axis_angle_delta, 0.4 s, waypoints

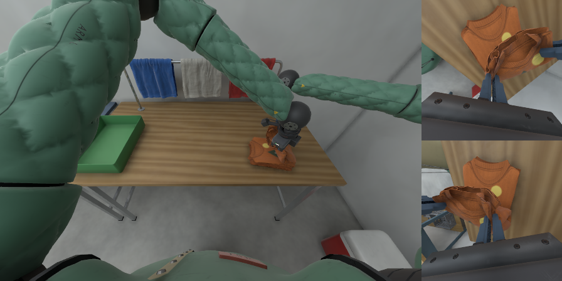R 671 -341 155, -31 -6 -95, 94 15 -31, 6. L 538 -311 153, 20 -24 -95, 61 -73 31, 5. Base. Head 0 46. Camera 144 -7 613, 69 0 -73, 0 -100 -1

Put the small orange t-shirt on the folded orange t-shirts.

right position: 1.3 3.8 -4.7; rotation: 0.27 -0.43 0.86 0.3; gripper: 0.4
left position: 1.3 3.7 -4.6; rotation: 0.21 0.36 0.91 0.2; gripper: 0.3
